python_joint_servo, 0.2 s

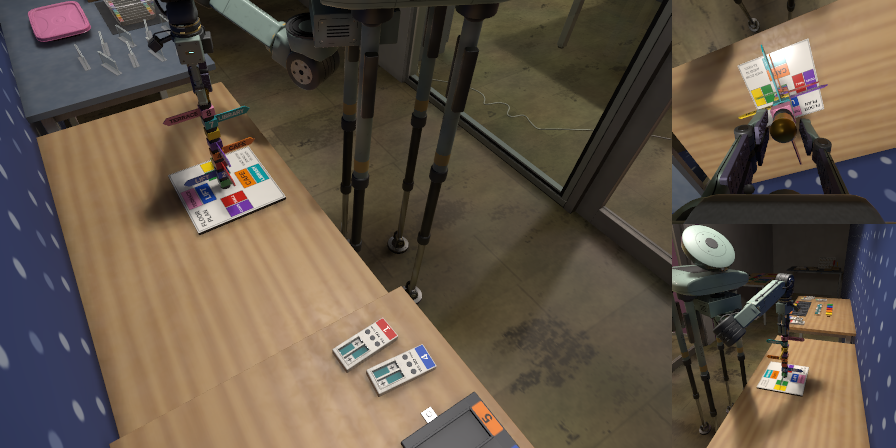R joints 38 109 -53 121 127 -109 -91, 500 151 328, 0 0 -100, -11 99 0, 40. Torso joints 601. Base. Camera 283 1124 944, -7 -65 -76, -99 10 0
arm.servo_j([0.671, 1.908, -0.922, 2.111, 2.224, -1.894, -1.585])
arm.gripper.move(0.040)
torso.move(0.601)
base.move(0.000, 0.000, 0.000)

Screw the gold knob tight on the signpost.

arm.servo_j([0.662, 1.894, -0.918, 2.113, 2.218, -1.906, -2.063])
torso.move(0.602)
